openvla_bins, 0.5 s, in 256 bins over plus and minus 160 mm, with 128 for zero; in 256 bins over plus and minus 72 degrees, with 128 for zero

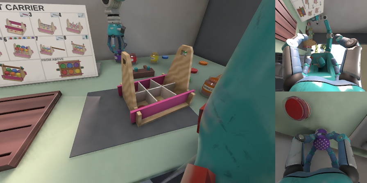R -113 -234 528, 0 79 61, -98 -11 14, 35, tips 0 -23 122, 25 0 122, 0 25 122, -24 0 122. L -410 25 -83, 52 -51 68, -60 -79 -13, 91, tips 0 52 123, 52 0 123, 0 -52 124, -52 0 123. Base. Head -49 38. Camera 183, 0 -79 -61

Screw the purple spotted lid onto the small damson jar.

133 119 83 128 105 111 40 128 122 134 135 128 137 128 135 137 122 128 137 194 82 187 128 128 128 185 128 128 128 128 128 128 128 128 128 128 128 128 128 128 128 128 128
